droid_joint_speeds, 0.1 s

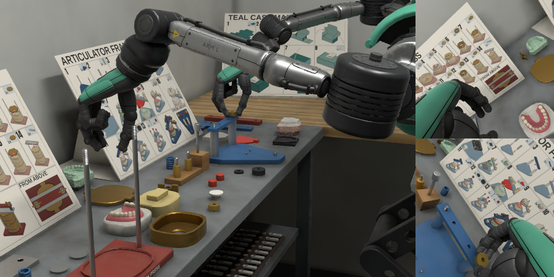R joints 116 58 -108 117 70 -53 44, 526 -142 99, 0 -1 -100, 92 40 0, 14, tips 15 32 124, 24 61 125, 6 61 124, -9 41 57, -21 41 51. L joints 85 87 -62 102 82 -67 16, 526 440 174, 0 0 -100, -100 1 0, 28, tips 15 -26 124, 23 -69 125, 6 -68 125, -10 -40 66, -21 -39 59. Torso joints 200. Base. Camera -33 1378 479, 37 -89 -27, -93 -38 -1

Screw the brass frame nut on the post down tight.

[-0.09, -0.53, 0.12, 0.04, -0.55, -1.34, 2.28, 1.00, 0.000, 0.000, 0.000, 0.000, 0.000, 0.000, 0.000, 0.013, 0.005, 0.000, 0.000, 0.000, 0.000, 0.000, 0.000, 0.00, 0.00, 0.00, 0.00, 0.00, 0.00, 0.00, 0.71, 0.000, 0.000, 0.000, 0.000, 0.000, 0.000, 0.000, 0.000, 0.000, 0.000, 0.000, 0.000, 0.000, 0.000, 0.000, 0.000, 0.000, 0.000, 0.00]
